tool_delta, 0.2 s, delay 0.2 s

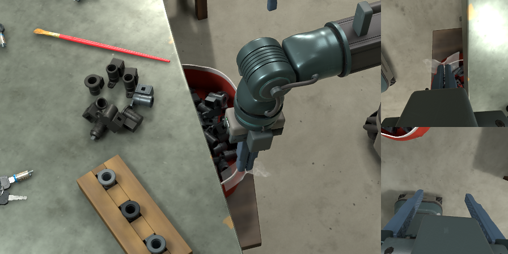R 98 903 911, 0 100 0, -35 0 94, 80. L 45 902 516, -9 100 -3, -97 -10 -23, 1. Camera 1671, -4 84 55, 100 5 0

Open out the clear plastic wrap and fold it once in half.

R500500500500500500500 L499520496484499500501
